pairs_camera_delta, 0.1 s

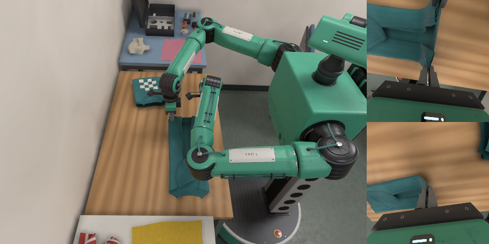R -53 -23 1182, 3 68 73, -1 -73 68, 4. L 92 -20 1192, -14 67 73, 0 -73 68, 5. Base. Camera 999, 5 -65 -76

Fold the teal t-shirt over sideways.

R: position x=+2 y=+4 z=-23 rotation rx=+0.9 ry=+0.2 rz=-0.1 grip=-4 | L: position x=+1 y=+4 z=-23 rotation rx=+0.9 ry=+0.1 rz=+0.0 grip=+2 | base forward=+0 left=+0 turn_left=+0.0
